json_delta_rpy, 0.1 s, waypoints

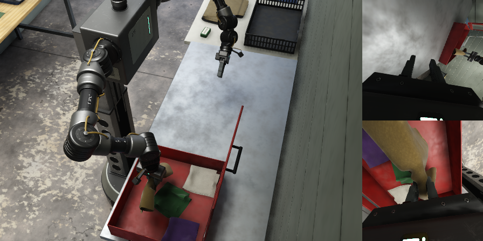R 364 -464 172, -2 6 -100, -100 5 2, 20. L 423 282 133, 3 -76 -64, 2 -64 77, 37. Base. Camera 798 -1168 1545, -25 59 -77, 93 36 -3

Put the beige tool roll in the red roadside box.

{"right": {"position": {"x": -0.9, "y": -1.1, "z": -15.2}, "rotation": {"roll": 0.2, "pitch": 0.0, "yaw": 0.0}, "grip": 0.14}, "left": {"position": {"x": -0.7, "y": -0.2, "z": -0.1}}, "base": {"forward": 0.5, "left": 0.0, "turn_left": 0.0}}
